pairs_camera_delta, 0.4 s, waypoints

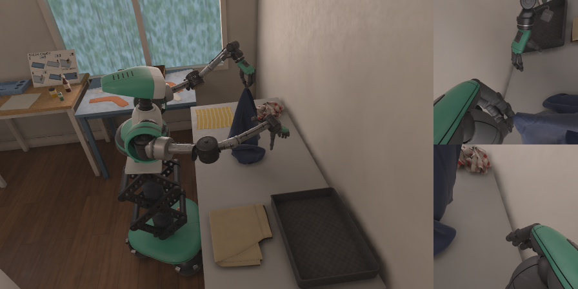R 315 -15 1538, 7 77 63, 55 -56 62, 96, tips 15 -12 123, 21 106 124, 4 106 125, -13 107 122, -28 104 102. L 165 -329 1624, 6 78 63, -73 -39 55, 0, tips 16 -47 121, 22 -58 126, 5 -50 122, -12 -50 122, -28 -52 109. Base. Camera 1173, -6 -78 -62

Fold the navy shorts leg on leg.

R: position x=-13 y=+0 z=+12 grip=-27 thumb thumb_x=+0 thumb_y=+19 thumb_z=+1 index index_x=+0 index_y=-18 index_z=+1 middle middle_x=+0 middle_y=-18 middle_z=+0 ring ring_x=+0 ring_y=-19 ring_z=+0 little little_x=+1 little_y=-13 little_z=+6 | L: position x=-57 y=+12 z=+1 rotation rx=+0.0 ry=-1.2 rz=-1.1 thumb thumb_x=+3 thumb_y=-18 thumb_z=-9 index index_x=-2 index_y=+18 index_z=-7 middle middle_x=-1 middle_y=+1 middle_z=+0 ring ring_x=+0 ring_y=+0 ring_z=+0 little little_x=+0 little_y=+0 little_z=+0
